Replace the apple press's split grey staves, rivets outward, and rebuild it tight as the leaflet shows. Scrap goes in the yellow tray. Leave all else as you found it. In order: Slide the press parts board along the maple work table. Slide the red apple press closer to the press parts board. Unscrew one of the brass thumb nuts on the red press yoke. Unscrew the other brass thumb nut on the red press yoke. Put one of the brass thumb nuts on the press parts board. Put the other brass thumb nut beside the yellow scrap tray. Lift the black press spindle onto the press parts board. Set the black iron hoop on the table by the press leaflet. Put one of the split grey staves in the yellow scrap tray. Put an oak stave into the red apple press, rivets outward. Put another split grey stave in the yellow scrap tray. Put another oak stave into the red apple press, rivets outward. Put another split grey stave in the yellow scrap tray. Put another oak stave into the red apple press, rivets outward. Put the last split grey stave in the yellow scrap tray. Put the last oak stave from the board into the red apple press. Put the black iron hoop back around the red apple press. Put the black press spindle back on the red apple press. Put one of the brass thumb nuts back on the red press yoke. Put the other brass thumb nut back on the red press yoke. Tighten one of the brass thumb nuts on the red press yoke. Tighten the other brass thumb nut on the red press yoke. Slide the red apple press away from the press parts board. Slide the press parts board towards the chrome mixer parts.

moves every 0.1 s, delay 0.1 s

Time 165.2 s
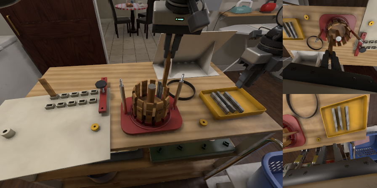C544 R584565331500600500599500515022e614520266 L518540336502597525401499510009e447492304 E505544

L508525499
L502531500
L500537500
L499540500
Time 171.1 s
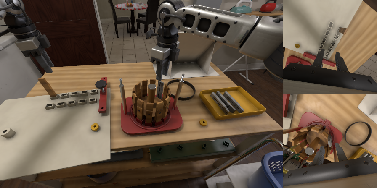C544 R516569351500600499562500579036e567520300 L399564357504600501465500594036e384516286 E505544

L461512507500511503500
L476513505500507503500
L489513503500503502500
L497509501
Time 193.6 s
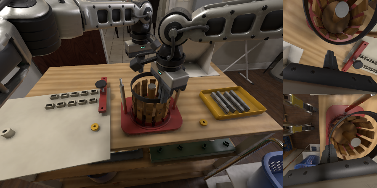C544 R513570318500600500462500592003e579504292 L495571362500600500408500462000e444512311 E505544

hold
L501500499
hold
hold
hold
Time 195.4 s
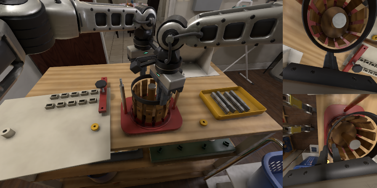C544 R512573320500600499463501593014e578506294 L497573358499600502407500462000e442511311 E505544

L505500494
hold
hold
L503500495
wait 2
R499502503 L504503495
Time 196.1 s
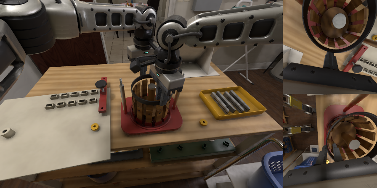C544 R512573321499600498463501593020e578506294 L497573358499600501407500463000e442511311 E505544

R499505503 L503507495
R499509504 L503511495
R499511504 L503512496
R498511503 L503513496
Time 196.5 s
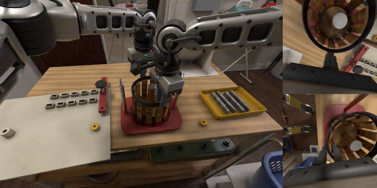C544 R512576321499600499463501593020e578507294 L497576358499600501407500463000e442512312 E505544

R499510503 L503512496
R499508502 L503509496
R499504502 L503505497
R500501501 L502502498
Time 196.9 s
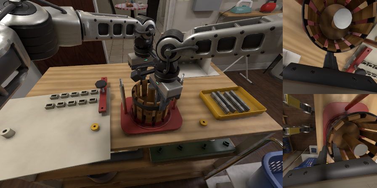C544 R512581320499600499463501593019e578510295 L497581358499600501407500463000e442515312 E505544

L501501499
R500499500
R500499500501500500510
R500499499 L500500502
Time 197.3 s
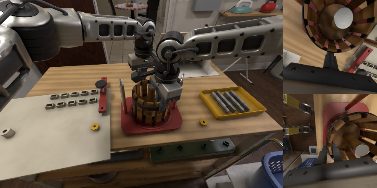C544 R512581320499600499464500593018e578510295 L497581358500600500407500463000e442515312 E505544

R501499498 L498499506
R501496498 L498496505
R500492499 L499491501
R500487499 L500484500
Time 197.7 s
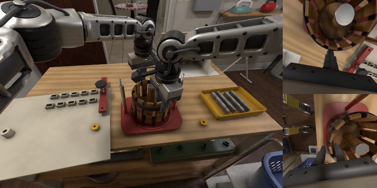C544 R512580320499600500463499593029e579509294 L497580359500600500407500463000e443516312 E505544

R500482500500500499500 L498480500501501500500
R500480500 L493480501500507500500
R499480500 L485484501500514500500
R500485500 L474492503500525500500
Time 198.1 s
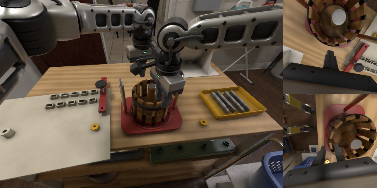C544 R512573320500600500463500593029e579506293 L495573359500600500405500468000e442512311 E505544

R500490500 L464498504500535500500
L459504504500539500500
L459507503500541500510
L459509504500541501507
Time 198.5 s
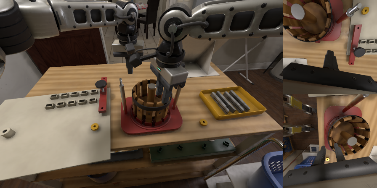C544 R512568320500600500463500593029e579504293 L481571361500600501401500514000e429512311 E505544

L459510504499541501540
L458511504499542500500
L458511504500543500540
L460511504500541500537
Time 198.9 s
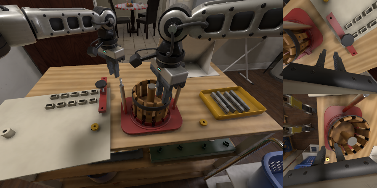C544 R512568320500600500463500593029e579504293 L463575362500600500429500570039e416515308 E505544

L464512503500537500533
L473512502500527500500
L484511501500517501500
L493508501500508501500
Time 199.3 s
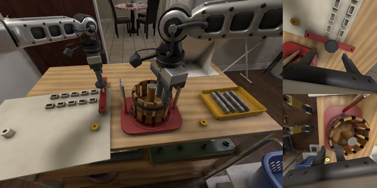C544 R512568320500600500463500593029e579504293 L447581364500600500474500597082e406519304 E505544

L498504501
hold
hold
hold
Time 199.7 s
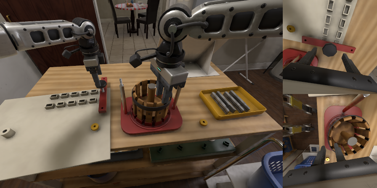C544 R512568320500600500463500593029e579504293 L446583364500600500481500598082e406520304 E505544

L500503500
L500507500e501498500
Re498496499 L500513500e501502501
L501517500
L501520500500499499500
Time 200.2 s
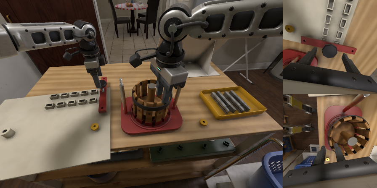C544 R512568320500600500463500593029e578503292 L445586364500600500481500598082e406520304 E505544

L501519500
L500514500
L500509500
L500504500
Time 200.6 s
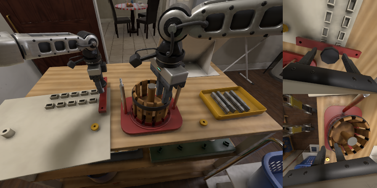C544 R512568320500600500463500593029e578503292 L446594364500600500480500598082e406524305 E505544

hold
hold
L500500500500500500460
L500500500500500500460
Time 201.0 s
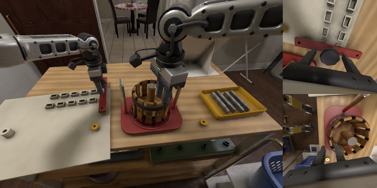C544 R512568320500600500463500593029e578503292 L446595364500600500480500598082e406525305 E505544

L500500500500500500460
L500500500500500500490
L500500500500500500490
L500500500500500500490
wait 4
R503494500500498500500 L500496500
R508487500500495500500 L500490500
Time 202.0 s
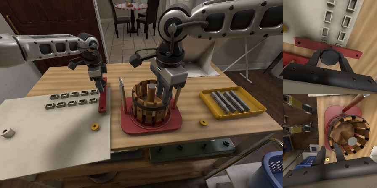C544 R512568320500600500463500593029e578503292 L446595364500600500480500598055e406525305 E505544

R518479501500492500500 L501478500
R529474501500489500500 L504466499
R538474501500487499500 L507453497
R543480501500486499503 L509447496
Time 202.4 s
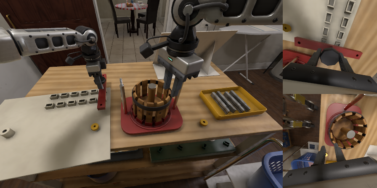C544 R520560320500600500453500588029e585501288 L446587363500600500480500598055e406521304 E505544

R545492502500486500500 L509444496500499500500
R544505502500486500507 L510445496500498500500
R538520502500486500500e524513485 L511446496500494500500e509474498
R531533501500486500507 L510450495500488500500e510475498
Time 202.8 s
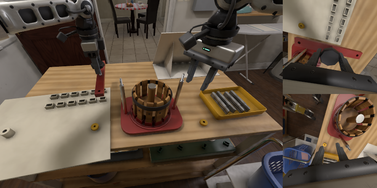C544 R537555321500600500437499578039e599503280 L450567362500600500480500598055e408512304 E505544

R527543501500486499500 L509455496501481500500e510478498
R525547501500486499507 L511461495501476500500e511481498
R523548501500485500500 L518470492500474500500e512484498
R523548501500485500507 L525480488500473500500e513487500
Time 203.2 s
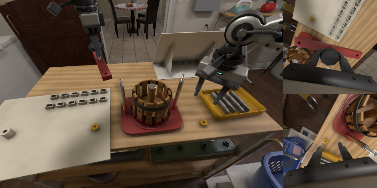C544 R552574322500600500420500560053e606512275 L455545360500600500453500588055e412502303 E505544

R523547501500487500500 L533490485500473500500e514490501
R520544501501488500500 L537496483500472500500e516491502
R514534501501491500500 L538498483500472500500e517492502
R508523500500495500500 L539497482500473500500e520491502
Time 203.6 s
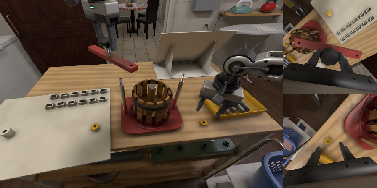C544 R561594322500600500409500542060e610522272 L468540354500600500421500561055e418498303 E505544

R504513500 L539498481500473500500e521491501
R501506500 L539498482500472500500e522491500
L539497482500472500500
L538498482500474500500
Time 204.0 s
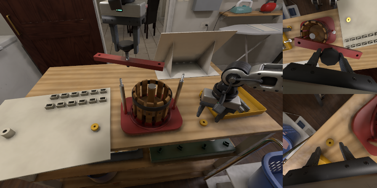C544 R564601323500600500407500538060e610524272 L485540346500600500403500523055e427494304 E505544

L537500483501479500500
L534502484500485500500
L525505488500492500500
L514508493
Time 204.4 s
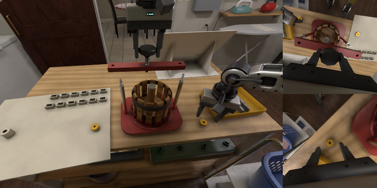C544 R563601323500600500408500538060e610524272 L502541338500600500400500491055e439492304 E505544

L505506497
L501503499
R500500499
hold
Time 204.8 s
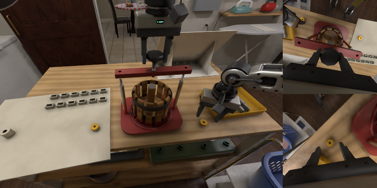C544 R563601323500600500408500538060e610524272 L506545337500600500401500489055e441493304 E505544

hold
hold
L500499499500499500500
L500501499
L500503499
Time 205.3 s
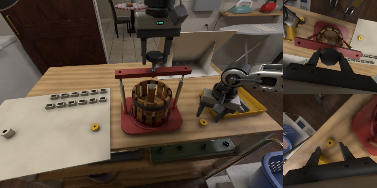C544 R563601323500600500408500538060e610524272 L506545337500600500401500488055e441493304 E505544

L500504499
L500504499
L500503499
hold
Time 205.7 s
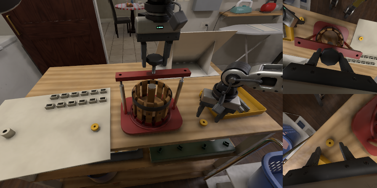C544 R563601323500600500408500538060e611525272 L506547336500600500401500488055e441494305 E505544

hold
L500497500501500500500
hold
hold
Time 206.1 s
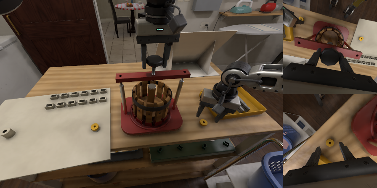C544 R563601323500600500408500538060e610524272 L506548336499600501401499488055e441494305 E505544

L500502499
L500506499
L500510500
L500510500
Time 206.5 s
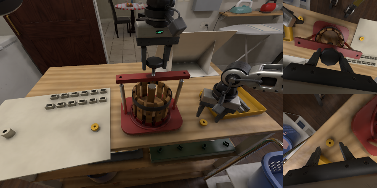C544 R563601323500600500408500538060e610524272 L506550336499600501401500488055e440494305 E505544

L500508499
L500505499500500500527
L500502500
hold
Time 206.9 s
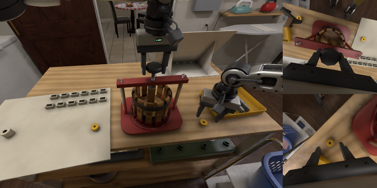C544 R563601323500600500408500538060e610524272 L506555336500600501401500488060e440496306 E505544

hold
L500500499
L500496499
L500491500
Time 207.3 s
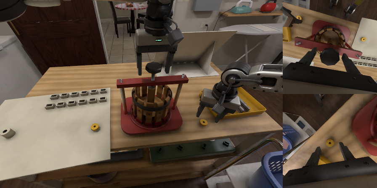C544 R563602323500600500408500538060e610525272 L506555336500600501401500488082e440496306 E505544

L500483500
L497478499500499500500
L488480496500497500500
L477485492500495500500
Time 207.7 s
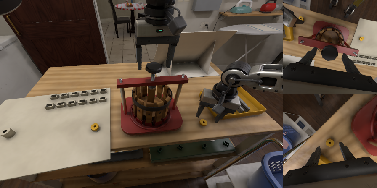C544 R563602323500600500408500538060e610525272 L505548336500600501401500487082e440494305 E505544

L464492487499493500500e464489490
L453498484499490500500
L449504482500489500500
L448509482500489500495
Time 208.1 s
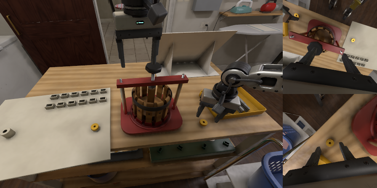C544 R563602323500600500408500538060e610525272 L493544332500600501402500479082e425489301 E505544

L448515482499489500500
L450520483499489500496
L455527484499489501500
L461532486499489501496
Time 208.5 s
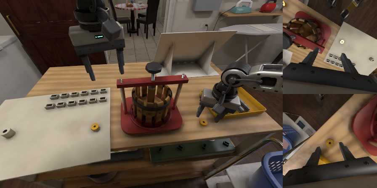C544 R563601323500600500408500538060e611525272 L468550323500600501408501460073e402493292 E505544

L471541490499488500500e475518488
L479549493500488500496e483518494
L484553495500489500500e488520499
L486554495500490500496
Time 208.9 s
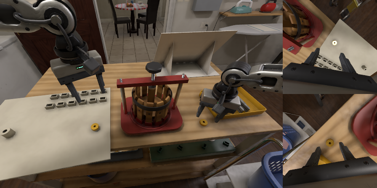C544 R563601323500600500408500538060e611524272 L454568318500600500417500445065e390501287 E505544

L487553495500490500500
L488549496500490500500e492528502
L491540497500493500500e494525502
L495529498500496500500
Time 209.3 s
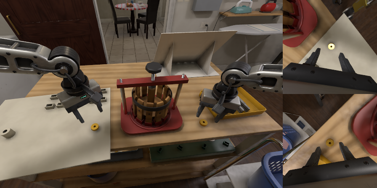C544 R563601323500600500408500538060e610525272 L449591316500600500426500432061e387512288 E505544

L498516499
L500506500
hold
L500500500
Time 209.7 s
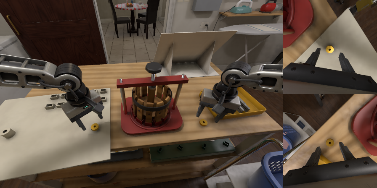C544 R563602323500600500408500538060e610525272 L447599316500600500429500430061e386516289 E505544

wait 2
R500502500 L500503500500499500500
R500506500500500500495 L500506501500499500494
R500511500 L499510501e501508502
R500515500500500500496 L499514501500500500496e500514502
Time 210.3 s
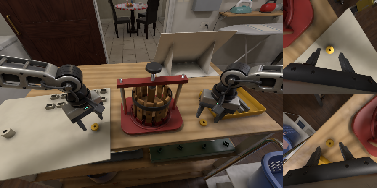C544 R563602323500600500408500538059e610525273 L447600316500600500429500429060e387517289 E505544

R500516500 L499516500e500512502
R499516501 L499516500e502509503
R499512501 L500512501
R500507500 L500507501
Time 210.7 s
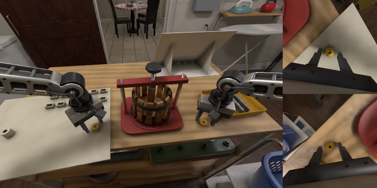C544 R563610323500600500408500538051e609528274 L447607316500600500429500429051e387522290 E505544

R501504499 L499503500
L500501499
hold
R500500500500500500460 L500500500500501500460
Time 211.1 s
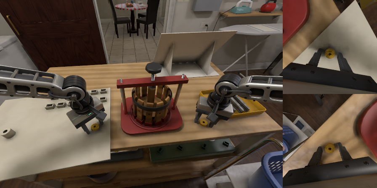C544 R563612323500600500408500538051e609529274 L447610316500600500429500429051e387523291 E505544

R500500500500500500460 L500500500500501500460
R500499500500500500467 L500500500500500500460
L500500500500500500490
L500500500500500500490
R500500501 L500500500500500500490
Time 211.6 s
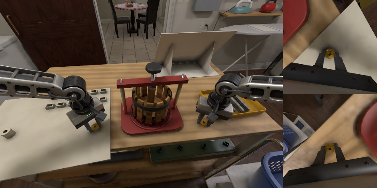C544 R563612323500600500408500538029e609529274 L447610316500600500429500430029e387523291 E505544

hold
hold
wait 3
R500492500 L500492500500499500500
R499482500500498500500 L501482501500498500500
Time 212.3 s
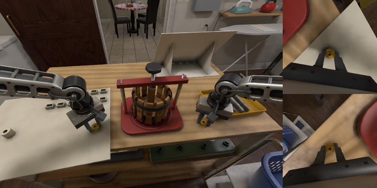C544 R563612323500600500408500538029e609529274 L447610316500600500429500430029e387523291 E505544

R498468500500494500500 L504467502500495500500
R496457502500490500500 L506455503500491500500
R493449504500486500500 L509449505500488500500
R490446505500483499500 L511448506500486500500e507475500
